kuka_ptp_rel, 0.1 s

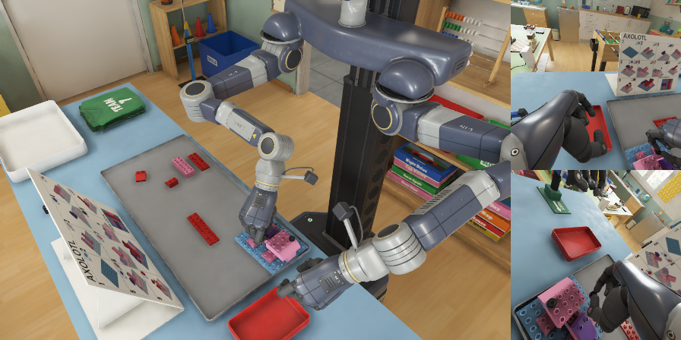R joints -1 80 -91 90 46 -76 71, 449 135 861, -1 -1 -100, 91 42 -1, 0, tips 18 35 106, 19 54 108, 7 44 65, -10 42 58, -22 40 53. L joints 79 98 -102 88 140 -42 4, 513 304 950, -4 -68 -73, -99 -5 10, 15, tips 17 -26 107, 17 -67 108, 6 -44 74, -10 -40 66, -22 -39 59. Torso joints 500. Base. Camera 831 625 1649, -45 -60 -67, -78 63 -4

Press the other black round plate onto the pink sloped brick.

R: PTP_REL {A1 -1.20, A2 0.10, A3 -0.17, A4 -1.01, A5 0.31, A6 1.31, A7 -1.28}
R: SET_thumb({thumb_x 0.3, thumb_y 1.1, thumb_z -0.3})
R: SET_ring({ring_x 0.2, ring_y 0.5, ring_z -0.9})
L: PTP_REL {A1 -0.01, A2 0.08, A3 0.03, A4 0.04, A5 0.01, A6 0.00, A7 0.07}
L: GRIP(15.0)
